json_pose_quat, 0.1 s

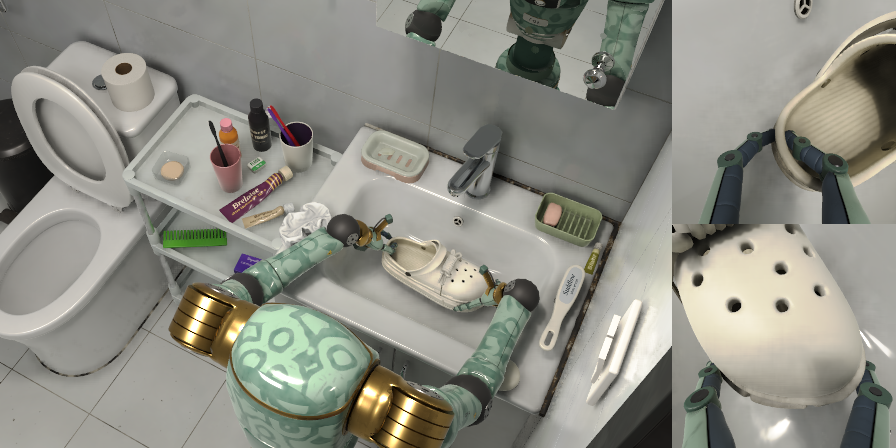R 488 -139 749, 25 51 -82, 90 -43 0, 83, tips 0 -53 95, 0 52 94. L 512 67 768, 54 -42 -73, -61 -79 0, 3, tips 0 4 95, 0 -10 97. Camera -306 -256 2164, 48 27 -83, 47 -88 -2
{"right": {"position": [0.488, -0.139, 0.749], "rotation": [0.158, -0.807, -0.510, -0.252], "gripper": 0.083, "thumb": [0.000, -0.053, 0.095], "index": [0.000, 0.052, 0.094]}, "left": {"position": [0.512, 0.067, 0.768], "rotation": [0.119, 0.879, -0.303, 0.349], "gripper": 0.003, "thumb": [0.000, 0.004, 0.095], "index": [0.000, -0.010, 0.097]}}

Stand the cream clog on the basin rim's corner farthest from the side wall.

{"right": {"position": [0.481, -0.117, 0.790], "rotation": [0.158, -0.809, -0.506, -0.254], "gripper": 0.079, "thumb": [0.000, -0.017, 0.100], "index": [0.000, 0.011, 0.099]}, "left": {"position": [0.504, 0.086, 0.809], "rotation": [0.121, 0.879, -0.303, 0.349], "gripper": 0.000, "thumb": [0.000, -0.015, 0.081], "index": [0.000, 0.024, 0.070]}}
